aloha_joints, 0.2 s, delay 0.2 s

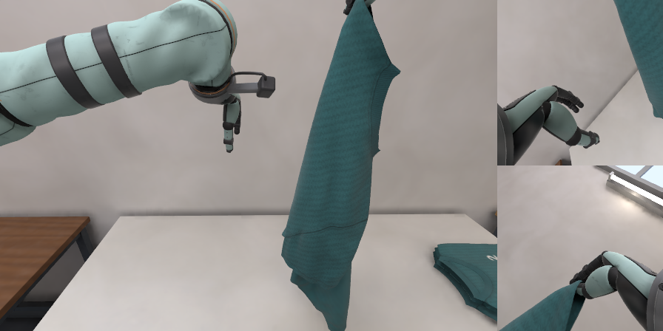R joints 97 50 -17 81 89 -96 48, 541 -163 1587, 61 28 -74, 67 31 67, 0, tips 10 34 104, 18 39 104, 3 41 106. L joints 113 45 -68 88 106 -102 96, 524 29 1382, 18 -2 -98, -98 9 -18, 51, tips 13 -8 105, 18 -71 105, 3 -70 105. Torso joints 363. Base. Head 0 24. Camera 101 -1 1526, 90 0 -43, 0 -100 0
[1.980, 0.786, -1.183, 1.542, 1.850, -1.787, 1.678, 0.63, 0.013, -0.008, 0.105, 0.018, -0.071, 0.105, 0.003, -0.070, 0.105, 1.697, 0.865, -0.289, 1.420, 1.556, -1.669, 0.837, 0.00, 0.010, 0.034, 0.104, 0.018, 0.039, 0.104, 0.003, 0.041, 0.106, 0.363, 0.000, 0.000, 0.000, -0.002, 0.419]

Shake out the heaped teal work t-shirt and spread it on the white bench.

[1.993, 0.806, -1.174, 1.552, 1.878, -1.799, 1.668, 0.65, 0.013, -0.007, 0.105, 0.018, -0.073, 0.105, 0.003, -0.072, 0.105, 1.689, 0.863, -0.275, 1.416, 1.569, -1.653, 0.805, 0.00, 0.017, 0.063, 0.089, 0.015, 0.020, 0.094, 0.005, 0.028, 0.099, 0.363, 0.000, 0.000, 0.000, -0.002, 0.419]
